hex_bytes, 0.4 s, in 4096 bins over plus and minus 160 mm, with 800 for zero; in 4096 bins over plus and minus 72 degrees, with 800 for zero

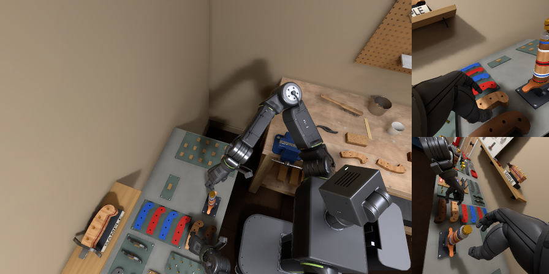R 41 888 306, 2 100 0, -88 2 -48, 41, tips 11 13 105, 21 66 106, 5 68 106, -8 34 50, -18 34 46. L -35 1039 126, 10 92 39, 93 5 -37, 24, tips 13 -14 104, 13 -64 106, 6 -36 62, -8 -34 55, -18 -33 50. Base. Camera 1122, -1 86 51, 100 1 0

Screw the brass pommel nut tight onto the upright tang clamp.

78E71D7A68008008007B48008008008008008008027F18008017FF81580A803800807801801800800800B49800800800800800800800800800800800800800800800800800800
